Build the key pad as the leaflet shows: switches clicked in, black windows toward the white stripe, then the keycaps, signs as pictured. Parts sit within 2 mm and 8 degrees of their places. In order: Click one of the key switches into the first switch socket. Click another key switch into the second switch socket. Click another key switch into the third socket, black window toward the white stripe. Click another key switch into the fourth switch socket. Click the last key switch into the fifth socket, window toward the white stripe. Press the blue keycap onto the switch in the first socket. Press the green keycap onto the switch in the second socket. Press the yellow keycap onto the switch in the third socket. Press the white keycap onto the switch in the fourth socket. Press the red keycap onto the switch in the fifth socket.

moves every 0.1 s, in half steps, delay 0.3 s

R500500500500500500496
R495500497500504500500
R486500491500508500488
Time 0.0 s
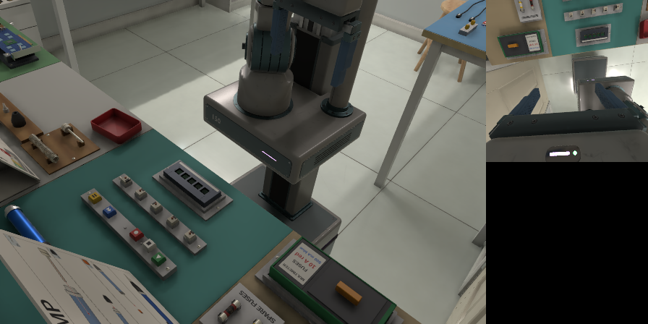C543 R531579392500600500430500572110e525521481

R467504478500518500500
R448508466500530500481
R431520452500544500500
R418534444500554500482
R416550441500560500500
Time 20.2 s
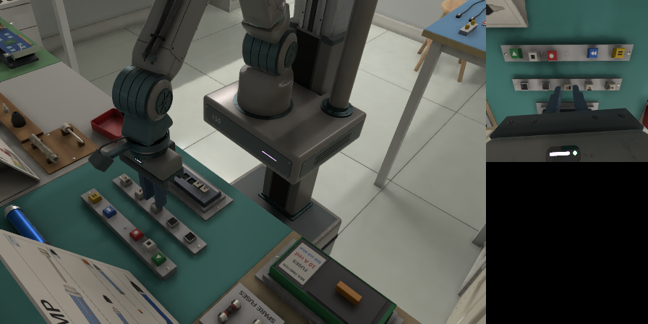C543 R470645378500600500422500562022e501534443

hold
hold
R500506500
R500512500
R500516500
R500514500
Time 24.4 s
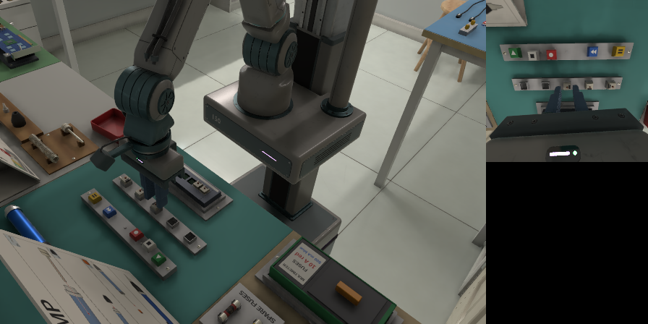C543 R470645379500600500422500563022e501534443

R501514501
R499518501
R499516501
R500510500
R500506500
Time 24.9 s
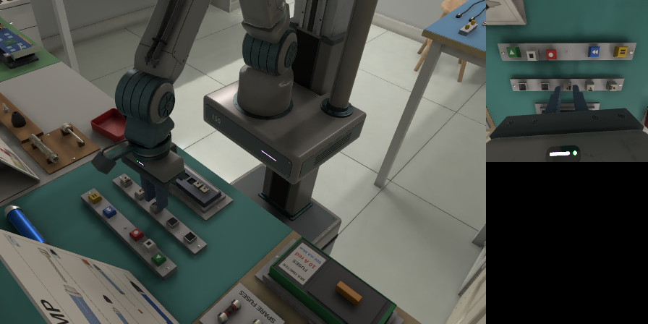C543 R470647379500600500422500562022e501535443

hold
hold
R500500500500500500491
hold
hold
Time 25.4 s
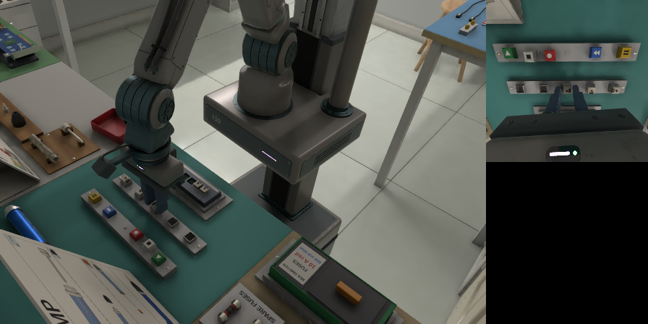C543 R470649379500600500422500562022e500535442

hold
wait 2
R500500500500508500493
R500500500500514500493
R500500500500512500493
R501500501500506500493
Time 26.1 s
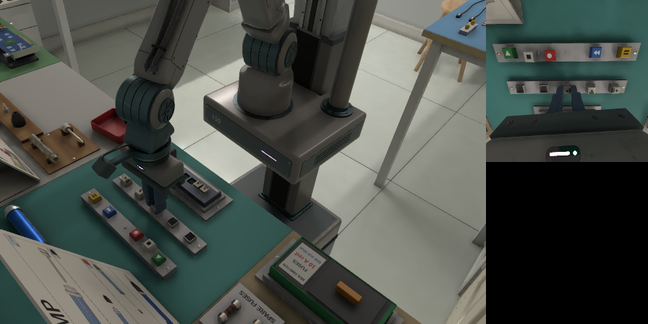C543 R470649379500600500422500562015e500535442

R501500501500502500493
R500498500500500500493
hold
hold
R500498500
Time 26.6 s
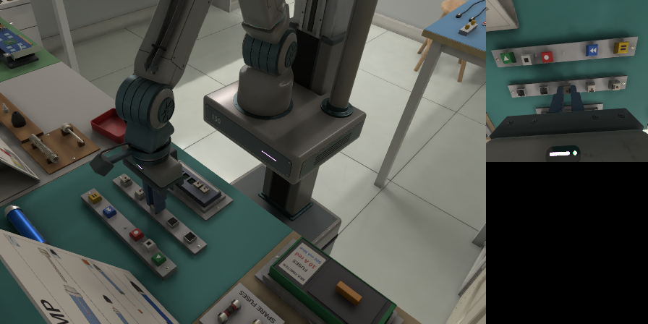C543 R470649379500600500427500568013e501535441

hold
R500496500
hold
R500496500
R500496500
R500494500
R501492501
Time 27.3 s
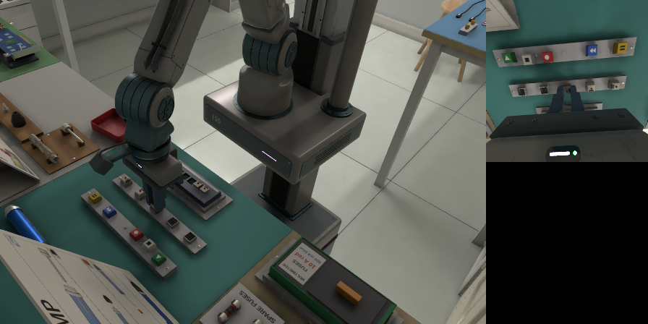C543 R470648379500600500427500568013e501535442

R501490501
R501486501500502500500
R504484504500514500500
R509482510500530500500
R519484521500556500500
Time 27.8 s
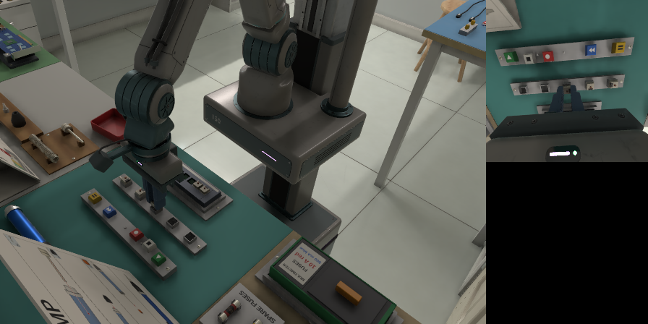C543 R470647379500600500427500568013e501534443

R527484530500580500500
R532488533500592500500
R532490533500594500500
R531496534500594500500
R531498534499594499500
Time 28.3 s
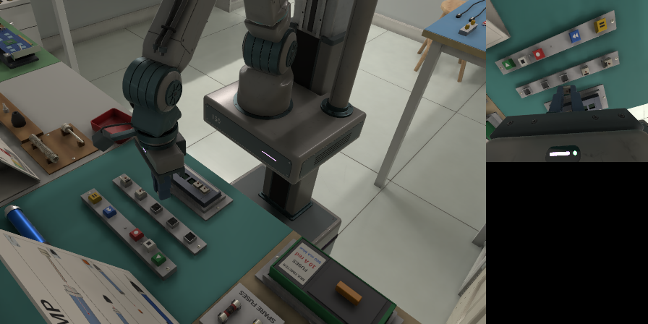C543 R473643383500600500456500590013e506531446

R531500534499594499500
R529502533500592500500
R524506527500572500500
R516510518500548500500
R508510509501524499500
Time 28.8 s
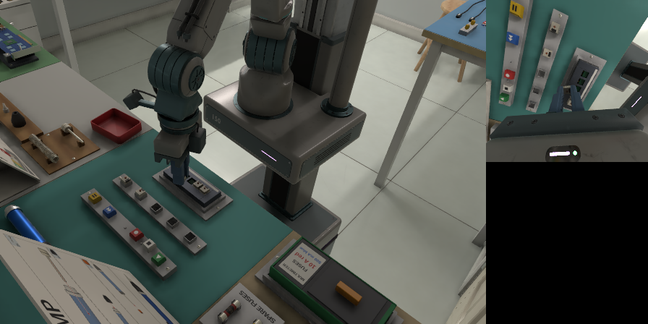C543 R481641391500600500535500594013e514528453

R503510503501510499500
R500508500500502500500
R500506500
hold
hold
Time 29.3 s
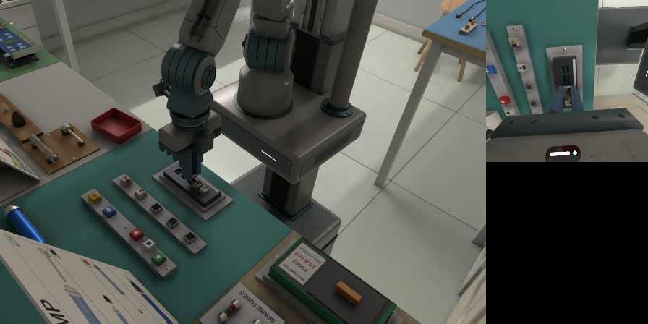C543 R485643395500600501568499573013e516527454

hold
R500502500
R500504500
R500508500
R500510500
R500510500
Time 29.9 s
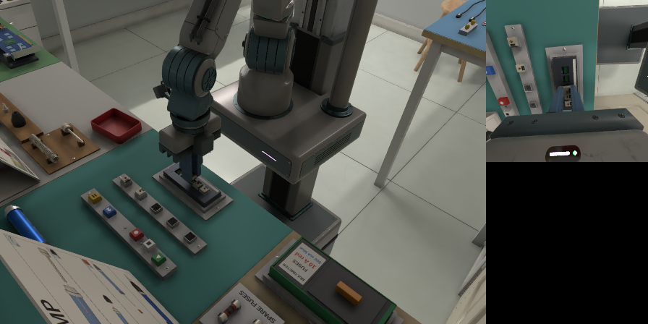C543 R485644395500600500568500573013e516527454

R500510500
R499514501
R499516501
R500522500
R500524500
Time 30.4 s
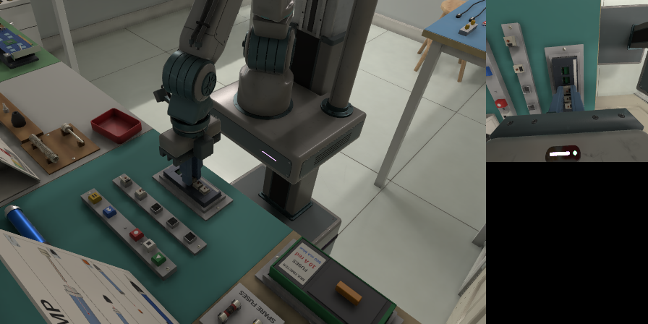C543 R485646395500600500568500573013e516527452

hold
hold
R499514501
R499504501
R499498501
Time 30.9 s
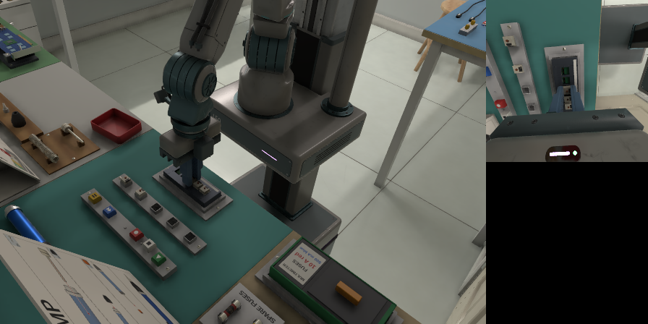C543 R485647395500600500568500573013e515528452

R499494501
hold
R500494500
hold
hold
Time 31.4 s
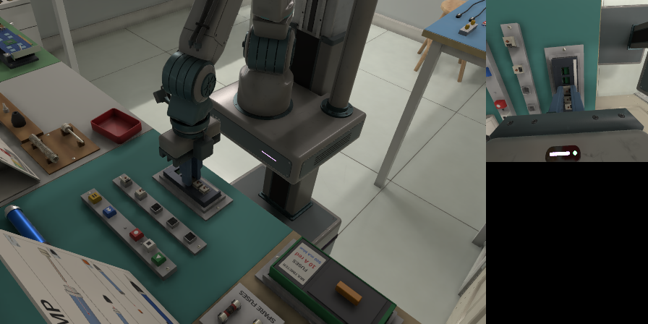C543 R485647395500600500568500573013e516528452

hold
R500502500
R500506500500500500510
R500506500500500500509
hold
hold
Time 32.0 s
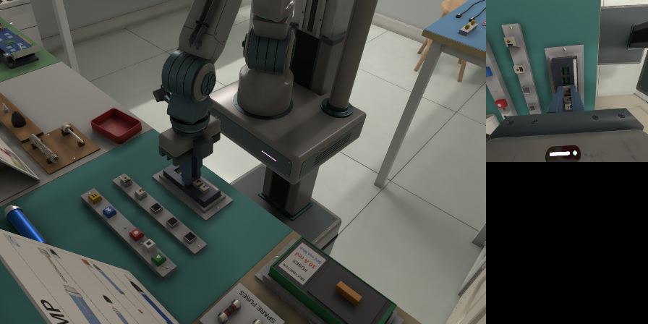C543 R485646395500600500568500573013e516527452

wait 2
R500496500
R500490500
R500484500
R497482500
R488478495500498500500
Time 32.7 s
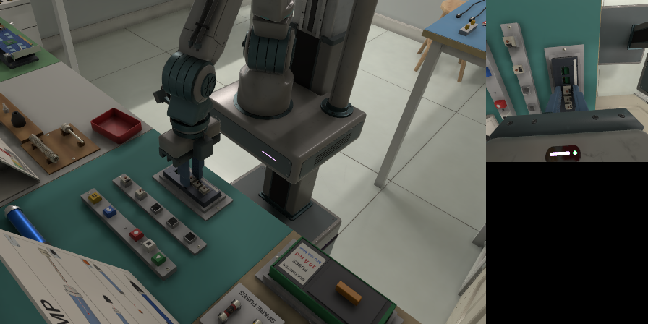C543 R485647395500600500568500573022e515528452

R471478491500496500500
R447482483500494500500
R425490476500494500500
R414498469500494500500
R415506471500492500500
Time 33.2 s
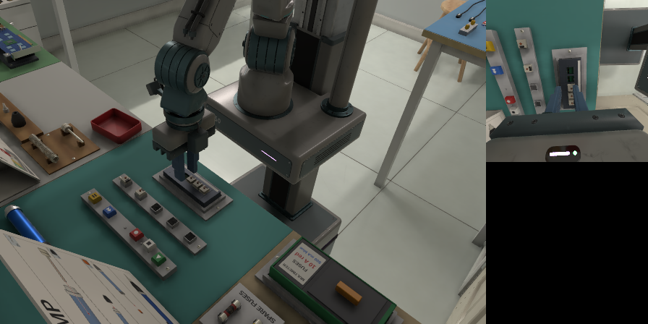C543 R481641394500600500567500575022e515527454

R435512478
R457518485500496500500
R479518492
R492516497
R499508501
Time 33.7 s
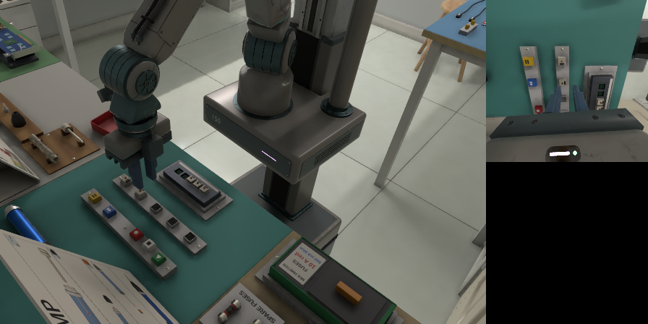C543 R462642387500600500563499578022e507532445

R501504501
hold
R500502500
hold
hold
hold
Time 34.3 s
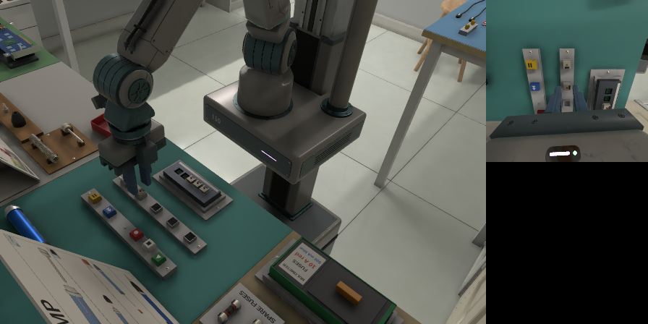C543 R461645387500600500562500578022e505534442

R500506500
R500512500
R500516500
R500514500
R500510500
R500506500
hold
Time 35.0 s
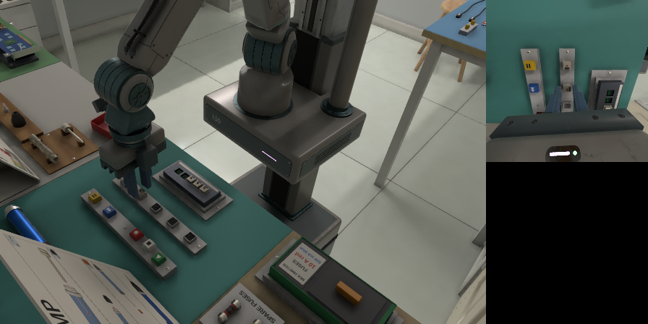C543 R461647387500600500562500578022e505534441

hold
R500500500499500501491
hold
hold
hold
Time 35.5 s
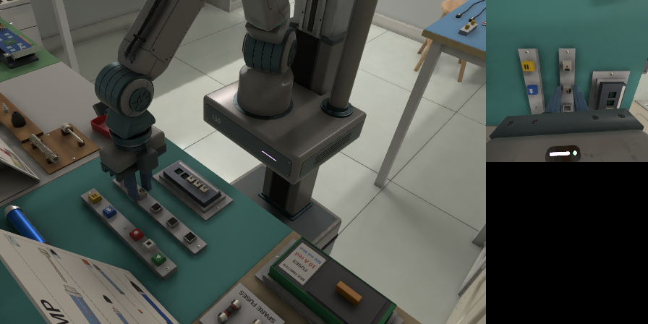C543 R461649387500600500562500578022e504535440

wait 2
R500500500500504500493
R500498500500510500493
R500496500500508500493
R500494500
R500492500
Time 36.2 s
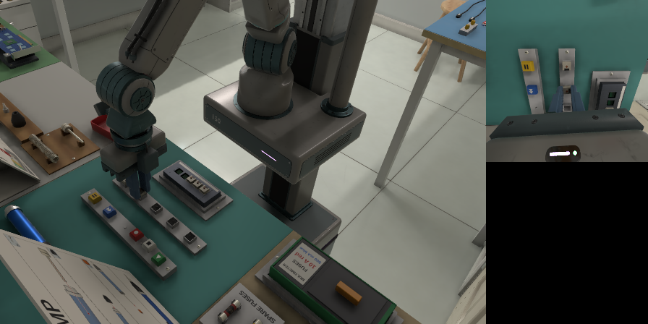C543 R461649387500600500563500578013e504535441

R500490500
R500486500
R507482505
R540474524500502500500
R577468544500504500500
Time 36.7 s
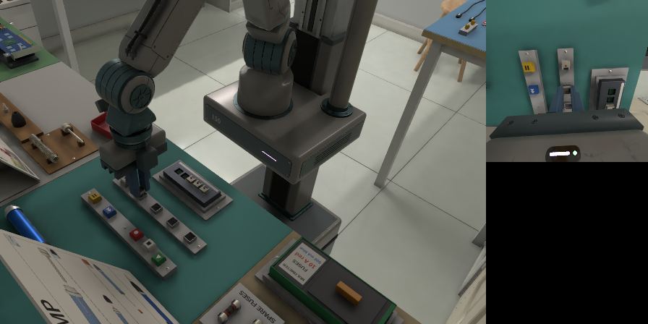C543 R461647387500600500566500575013e505534441

R600480556500504500500
R597500555501504499500
R562514536
R526512514
R503508500
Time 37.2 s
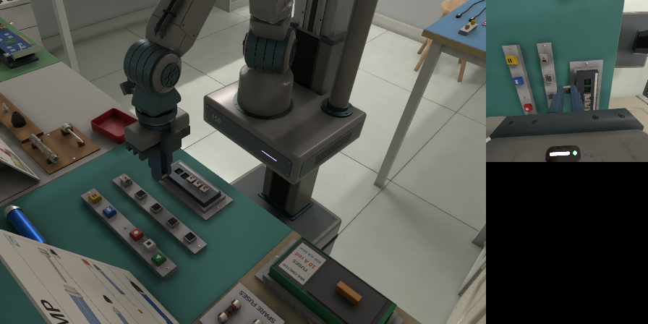C543 R471641392499600499567501574013e513528452

R499506499
hold
hold
hold
hold
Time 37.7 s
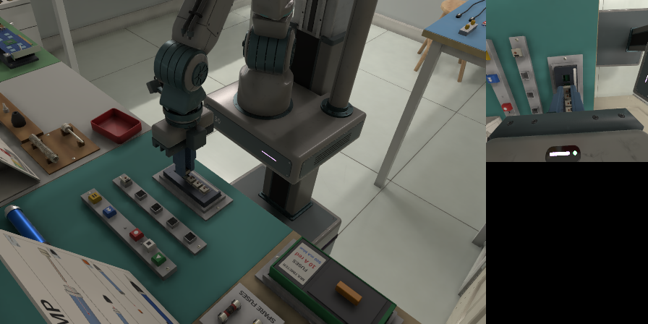C543 R481644398500600500568500573013e515526455

R500502500
R500504500
R500508500
R500510500
R500512500
R500510500
R499512501
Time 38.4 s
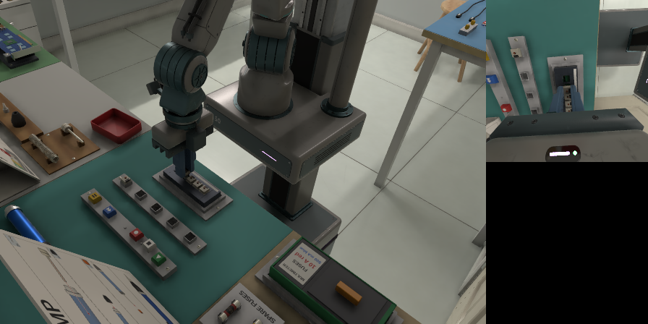C543 R481645398500600500568500573013e515527455

R499514501
R500520500
R500524500
hold
hold
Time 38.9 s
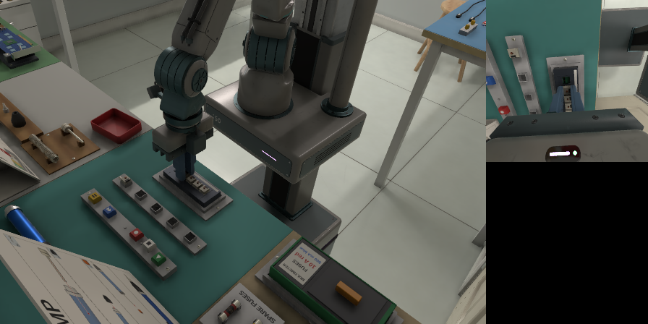C543 R481647398500600500568500573013e514527453

R500514500
R500504500
R500498500
R500494500
hold
R500494500
